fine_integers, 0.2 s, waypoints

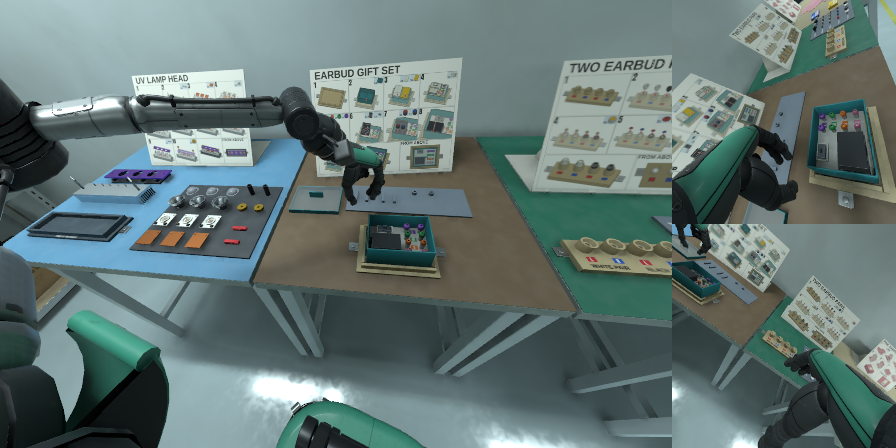R 302 -422 235, 0 0 -100, 98 21 0, 96, tips 15 -12 123, 21 106 124, 4 106 125, -13 107 122, -28 104 102. L 541 139 103, -1 -1 -100, -76 65 0, 29, tips 15 -24 124, 24 -67 125, 6 -70 125, -10 -41 66, -22 -39 59. Base. Camera 172 32 422, 62 30 -72, 36 -93 -8
30199,-42172,23477,-19704,-24468,0,9600,1505,-1210,12305,2109,10570,12422,398,10637,12530,-1252,10677,12160,-2815,10443,10219,54073,13869,10321,13187,-28400,41,2948,1457,-2424,12404,2385,-6741,12522,581,-7004,12508,-958,-4065,6636,-2159,-3919,5930,0,0,0

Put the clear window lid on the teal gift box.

30200,-42191,23490,-19708,-24469,1,9600,1492,-1200,12307,2112,10562,12425,393,10631,12533,-1256,10666,12164,-2815,10434,10224,55361,16501,10351,15462,-27331,11,2621,1461,-2514,12398,2383,-6669,12515,581,-6655,12508,-959,-4067,6650,-2126,-3928,5877,-13,12,3
